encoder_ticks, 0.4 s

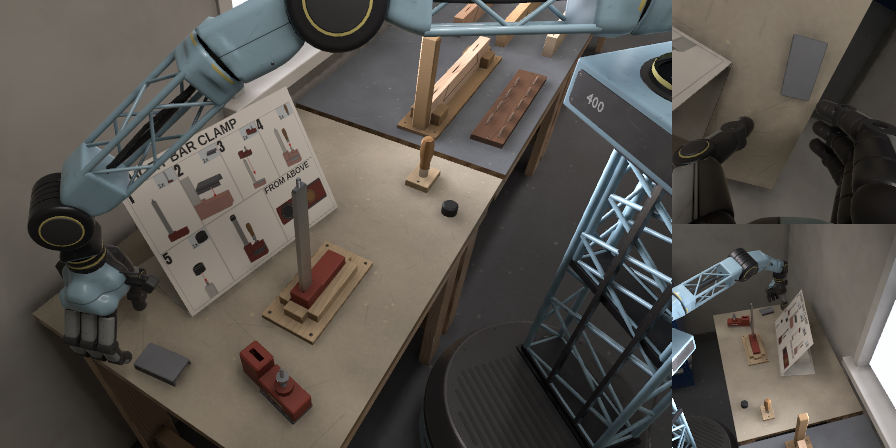R joints 19 84 21 47 -27 53 -58, 931 -163 72, 0 0 -100, 53 85 0, 80, tips 0 -53 176, 30 50 178, 0 50 178, -30 50 178. Torso joints 740. Camera 733 445 837, -22 -67 -71, -95 31 0
2261,2999,2287,2581,1745,2654,1391,80,0,-53,176,30,50,178,0,50,178,-30,50,178,740

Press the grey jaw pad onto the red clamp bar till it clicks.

2260,2945,2270,2694,1749,2598,1460,80,0,-53,176,30,50,178,0,50,178,-30,50,178,740
